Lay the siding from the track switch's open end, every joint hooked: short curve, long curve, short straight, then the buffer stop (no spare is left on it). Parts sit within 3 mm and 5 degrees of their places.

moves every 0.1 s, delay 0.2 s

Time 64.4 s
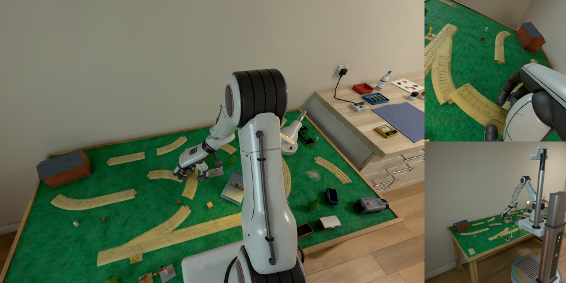C547 R477702372500599485400500502028t523532655i523599657m509564589r486561580l469559572e520556325 E484547

hold
hold
hold
hold
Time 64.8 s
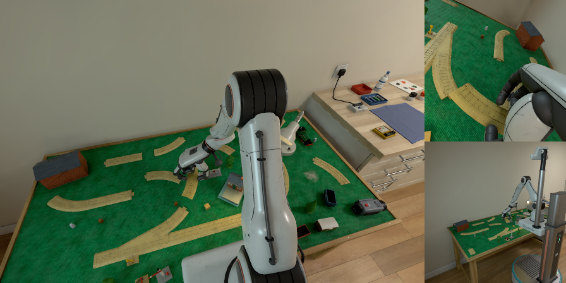C547 R477702372500599485400500502028t523532655i523599657m509564589r486561580l469559572e521556325 E484547

R498507499
R495517498
R496527498500499501500
R498531499
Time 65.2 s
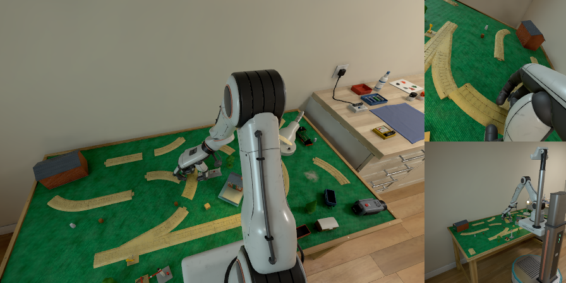C547 R476704372500599485400500502028t523532655i523599657m509564589r486561580l469559572e520557326 E484547

R499526499
R500518499
R501508499
hold
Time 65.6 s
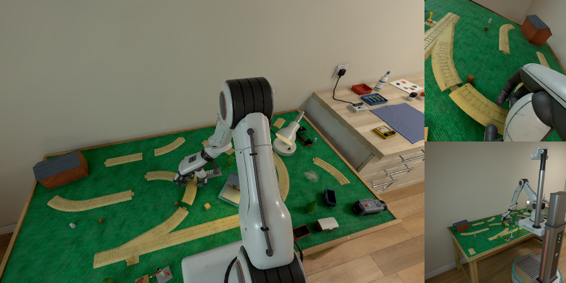C547 R475716371500599484400500501028t523532655i523599657m509564589r486561580l469559572e518564333 E484547

hold
R500499500
R500500499500501500500
R500500495501503502500
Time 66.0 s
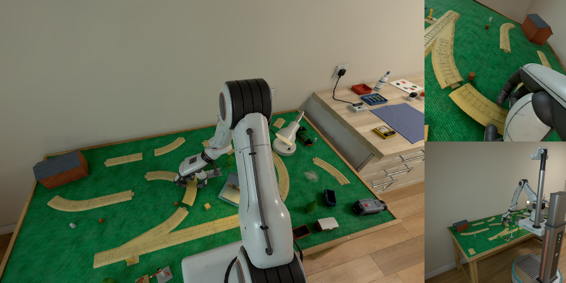C547 R475717371499599485400500501028t523532655i523599657m509564589r486561580l469559572e518566334 E484547

R501501490502505505500
R502502490503505506500
R502502491503504506500
R501502493503503506500
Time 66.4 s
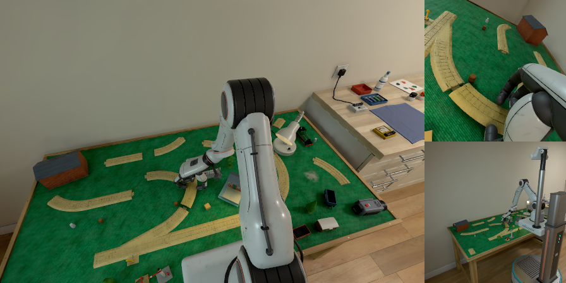C547 R475718369494599487400495506028t523532655i523599657m509564589r486561580l469559572e519565334 E484547

R501502495503502505500
R502501497502502503500
R501500498
R499500498
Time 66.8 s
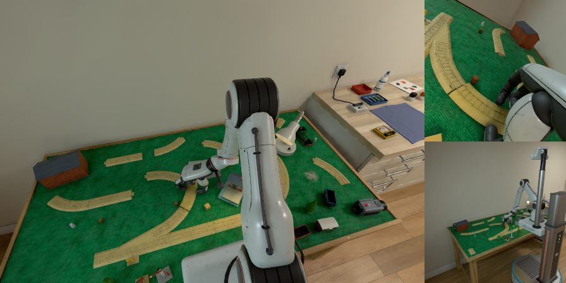C547 R475719367487599492401487510028t523532655i523599657m509564589r486561580l469559572e522565334 E484547

R498500499499500500500
R498500499498501497500
R499501499497501494500
R499501499496500493500
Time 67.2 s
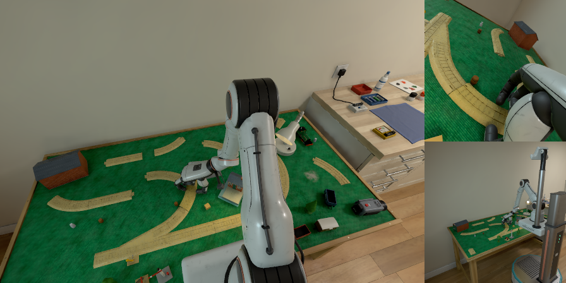C547 R474720367486599491401487511028t523532655i523599657m509564589r486561580l469559572e522565334 E484547

R499501499496500493500
R499500499498500495500
R500500499499500497500t502511497
hold
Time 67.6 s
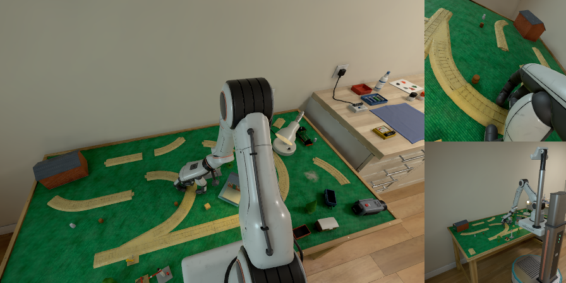C547 R474721366496599485401498512028t523532655i523598657m509564589r486561580l469559572e519565334 E484547

R501500499
R501500499
R500501499
R500501499
R500501499
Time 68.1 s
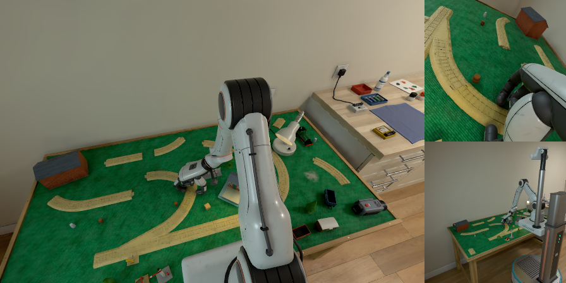C547 R474721366498599485401500512028t524532655i523598657m509564589r486561580l469559572e518565333 E484547

R501501499501502500500
R502501498
R501501500500500500500
R500501501500498500500
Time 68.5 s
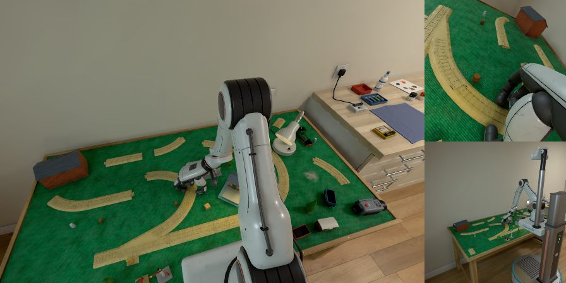C547 R474721366498599486401500513028t523532655i524599657m509564589r486561580l469559572e518565333 E484547

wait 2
Rt500508498i501492497
Rt500503499i500497499
Rt500499500i500501500
Rt500498500i500502500
R500500500t500498500i500503500
R500500500t499497502i500504501
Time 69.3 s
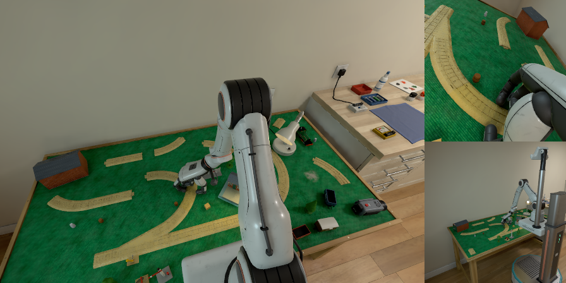C547 R474721366498599486401500511028t525532654i524599656m509564589r486561580l469559572e518565333 E484547

Rt498497502i499504502
Rt497497503
Ri499503502
Rt497496503i499503502
Rt497495503
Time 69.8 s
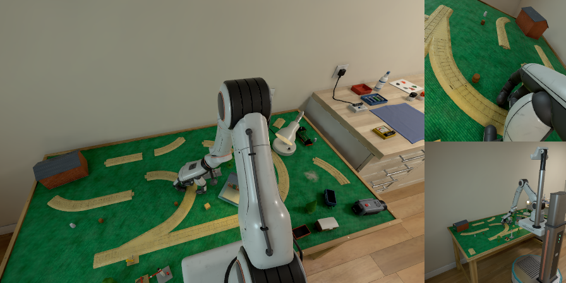C547 R474721366498599486401500512031t524531655i523601657m509564589r486561580l469559572e517565333 E484547

Rt497494504
hold
Rt496493503
Rt496493503
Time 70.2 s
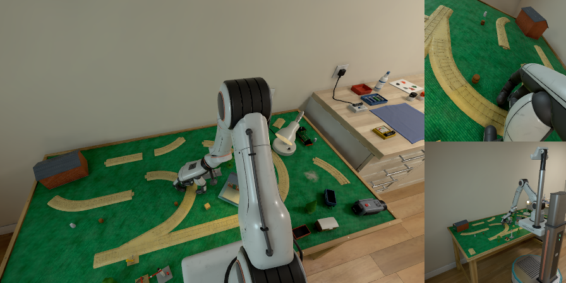C547 R474721367498599486401500512031t524531656i523602658m509564589r486561580l469559572e517565333 E484547

Rt497492503r501500500l499500500 E502501
E517506
Rt497492502 E546515
Rr499500500l501500500 E581525
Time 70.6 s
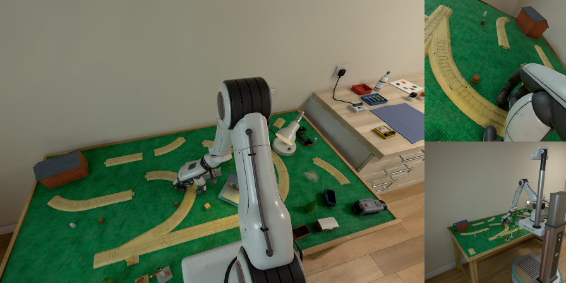C547 R474720367499599486401501512032t524530657i523603659m509564589r486561580l468559572e517564333 E484547

Rt497492501 E610535
E628540
R502503499500500501500t497493500 E630541
E617537
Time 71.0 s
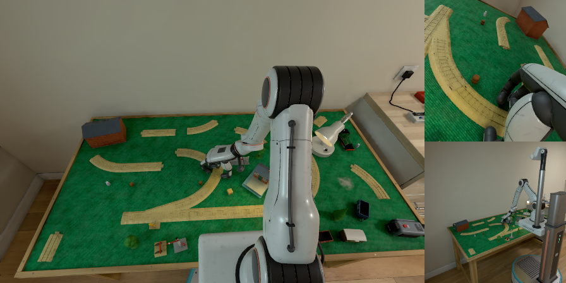C553 R514719369495599487408501539033t523529657i523603659m509564589r486561580l468559572e546562325 E501552

Rt498495500i500500501 E589528
Rt499497500i500499500 E553517
Rt499496500
Rt500496500
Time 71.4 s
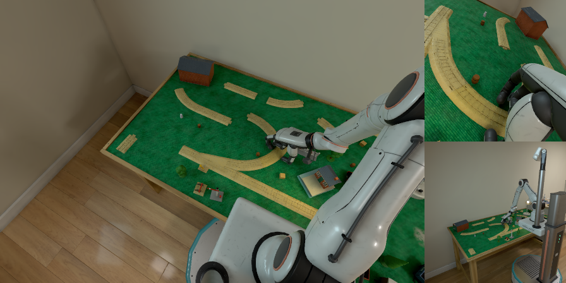C562 R582715346488599491439500580037t522526656i523604658m509564589r486561580l468559572e588559292 E530561

Rt500495500
hold
Rt501496501
Rt501495501
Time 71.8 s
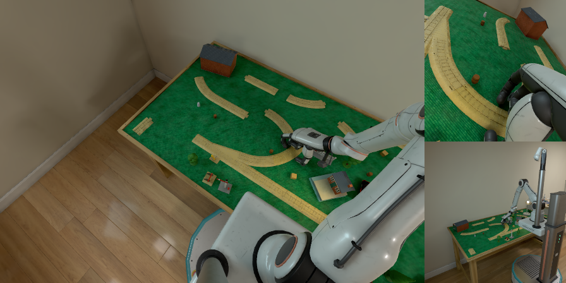C564 R591715339488599492446500584039t521523655i523603658m509564589r486561580l468559572e593559285 E535563

R501500498t501494501
R501493498i500499500
R499485499t501494502i500499500
R490477502501499501500t501507500i500500501m500499505r500498503l501499502
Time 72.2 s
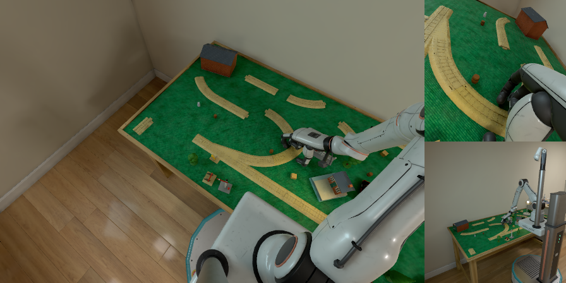C564 R592715339488599492446500584044t522518656i523603658m509564589r486561580l468559572e593559284 E535563

R477476504500498501500t500511501m500498510r500499505l501497507
R462480507t500513500m500497511r500496507l501498505
R451486509500497501500i500500499m500500509r500498508l501498507
R447491510500497501500t500504500m500500506r500499507l501499506
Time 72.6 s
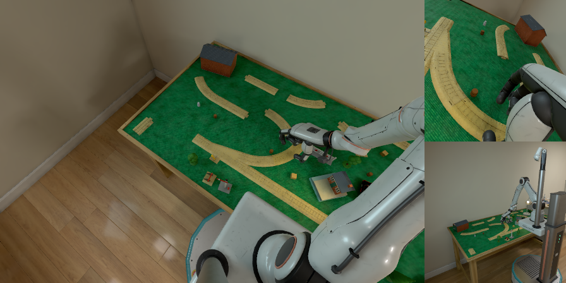C564 R585705341487599492445499584036t523525657i523603659m509562596r486559584l469557577e588553282 E535563

R446493510500497501500m499501504r500500506
R445495510500497502500
R445496510500497502500m500500502l501500501
R446497510500497502500
